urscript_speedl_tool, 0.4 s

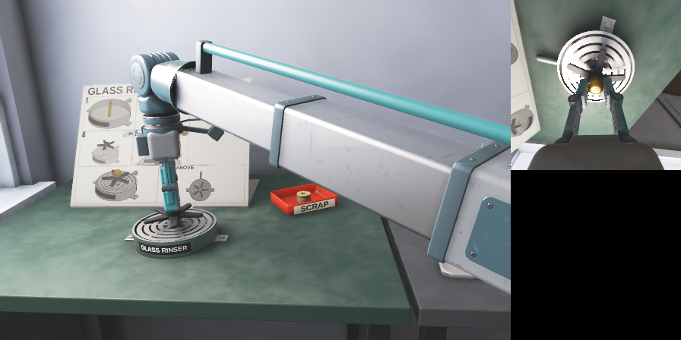R -170 281 764, 0 100 0, 14 0 -99, 26. Base. Camera 362, -2 29 96, 100 6 0

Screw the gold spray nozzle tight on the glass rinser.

speedl(in_tool([0.000, 0.000, 0.001, 0.00, 0.00, 1.33]), a=5)
rq_move(255)
set_base([0.000, 0.000, 0.000])
